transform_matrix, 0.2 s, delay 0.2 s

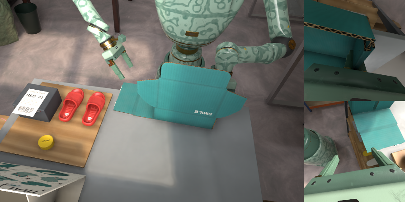R 354 -269 828, 26 57 -78, 97 -15 21, 100. L 504 110 833, 43 -2 -90, 4 100 0, 9. Base. Camera 1115 -77 1557, -64 -6 -77, -14 99 4
right matrix: -0.003 0.966 0.258 0.354 0.811 -0.149 0.566 -0.269 0.586 0.211 -0.783 0.828; gripper: 0.100
left matrix: -0.901 0.045 0.431 0.504 0.041 0.999 -0.018 0.110 -0.431 0.002 -0.902 0.833; gripper: 0.009
base: 0.000 0.000 0.000

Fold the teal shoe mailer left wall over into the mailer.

right matrix: -0.337 0.902 0.269 0.341 0.748 0.084 0.658 -0.281 0.571 0.423 -0.704 0.757
left matrix: -0.899 0.036 0.436 0.504 0.033 0.999 -0.014 0.110 -0.436 0.001 -0.900 0.830; gripper: 0.000
